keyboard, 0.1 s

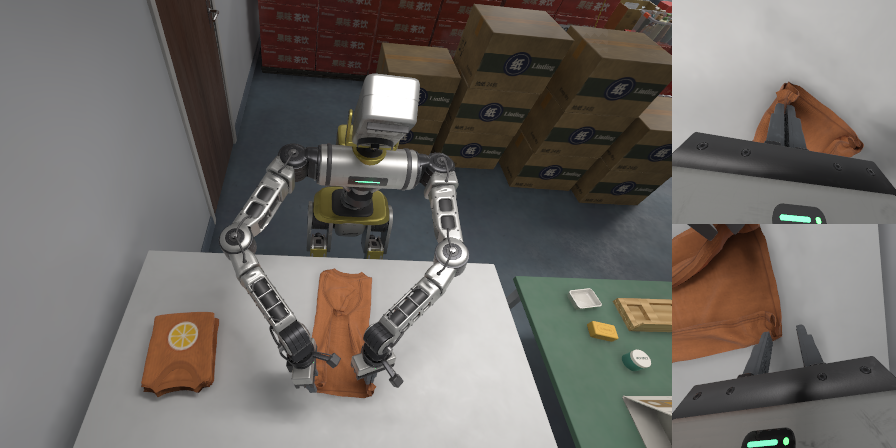R 36 1004 245, 26 94 -21, -6 -21 -98, 35. L 198 1040 263, 4 98 -21, -94 -3 -35, 2. Base. Camera 1892, 8 78 62, 100 -10 0

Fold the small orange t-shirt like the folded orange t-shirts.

L> a1 r6 e1 j1 x1
